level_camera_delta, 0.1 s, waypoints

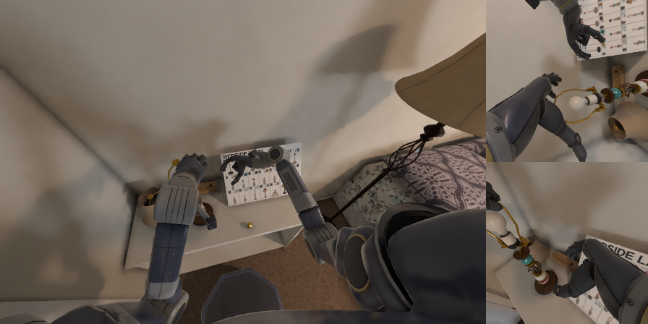R -63 575 401, -59 71 -39, -55 0 84, 70, tips 16 4 125, 24 89 126, 7 89 126, -10 41 66, -22 39 59. L -192 435 294, -65 68 34, -49 -3 -87, 96, tips 16 33 110, 21 -127 110, 4 -125 113, -14 -96 116, -25 -75 106. Base. Camera 842, 0 77 64, 100 0 0

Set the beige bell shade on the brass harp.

R500499500500500500499t500499500i500500500r500500500l500500500 L500501500500500501500t498503497i500498499m500495495r502467489l494451479 B500500500
